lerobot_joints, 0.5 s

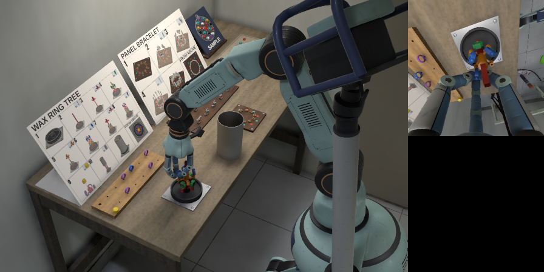R joints -4 15 111 7 42 -129, 432 53 103, 3 10 -99, -60 79 6, 2, tips 0 -9 147, 8 4 147, -8 5 147. Torso joints 228. Base. Camera -63 1022 1186, 29 -70 -65, -92 -39 1
{"j1.pos": -3.6, "j2.pos": 15.3, "j3.pos": 110.8, "j4.pos": 7.4, "j5.pos": 42.5, "j6.pos": -129.0, "grip.pos": 1, "thumb_x.pos": 0.0, "thumb_y.pos": -8.5, "thumb_z.pos": 146.5, "index_x.pos": 7.8, "index_y.pos": 4.2, "index_z.pos": 146.7, "middle_x.pos": -8.3, "middle_y.pos": 4.7, "middle_z.pos": 147.1, "t1.pos": 228.3, "forward.pos": 0.0, "left.pos": 0.0, "turn_left.pos": 0.0}

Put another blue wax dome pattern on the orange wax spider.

{"j1.pos": -3.7, "j2.pos": 15.4, "j3.pos": 111.0, "j4.pos": 7.4, "j5.pos": 42.2, "j6.pos": -128.9, "grip.pos": 0, "thumb_x.pos": 0.0, "thumb_y.pos": -7.3, "thumb_z.pos": 145.9, "index_x.pos": 6.5, "index_y.pos": 3.7, "index_z.pos": 146.0, "middle_x.pos": -5.5, "middle_y.pos": 3.1, "middle_z.pos": 145.5, "t1.pos": 228.3, "forward.pos": 0.0, "left.pos": 0.0, "turn_left.pos": 0.0}
